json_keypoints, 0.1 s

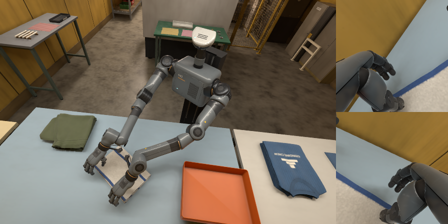R 820 -91 53, 20 0 -98, 98 1 20, 51, tips 17 13 124, 27 81 125, 6 81 125, -16 81 121. L 821 110 52, 19 0 -98, -98 -1 -19, 52, tips 17 -13 124, 27 -81 124, 6 -81 125, -16 -81 121. Base. Camera 865 398 959, -55 -40 -74, -65 75 8
{"right": {"points": [796.3, -90.8, 170.6, 785.4, -91.3, 45.9, 855.1, -90.7, 60.1], "thumb": [17.0, 13.0, 123.6], "index": [26.6, 80.7, 124.6], "middle": [5.6, 80.7, 124.8], "ring": [-15.6, 80.9, 121.2]}, "left": {"points": [797.6, 110.3, 170.1, 785.4, 110.2, 45.5, 855.7, 110.6, 59.2], "thumb": [17.0, -12.9, 123.6], "index": [26.6, -80.8, 124.3], "middle": [5.6, -81.3, 124.7], "ring": [-15.6, -80.7, 121.0]}, "base": [0.0, 0.0, 0.000]}

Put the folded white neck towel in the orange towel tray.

{"right": {"points": [788.9, -91.7, 170.8, 767.0, -92.6, 47.6, 837.7, -91.9, 55.6], "thumb": [17.0, 12.7, 123.6], "index": [27.1, 80.8, 124.6], "ring": [-16.1, 81.0, 121.2]}, "left": {"points": [790.0, 110.7, 170.4, 766.9, 110.3, 47.4, 838.1, 110.7, 54.8], "thumb": [17.0, -12.6, 123.6], "index": [27.1, -80.9, 124.3], "middle": [5.6, -81.4, 124.6], "ring": [-16.1, -80.9, 121.0]}}
